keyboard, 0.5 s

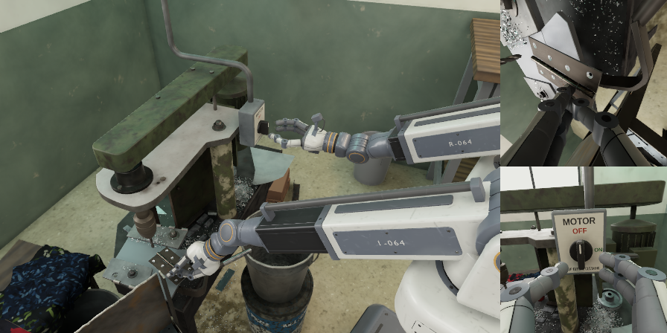R 67 605 911, -91 1 41, 41 0 91, 39, tips 0 -29 145, 12 28 146, -12 28 146. L -213 852 579, -67 74 2, 64 59 -49, 0, tips 0 -19 141, 12 -19 157, -12 -20 157. Camera 1550, -2 63 78, 100 3 0

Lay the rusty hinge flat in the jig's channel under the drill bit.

L> a16 w29 thumb 0 -2 -1 index 0 8 -1 middle 0 1 -1
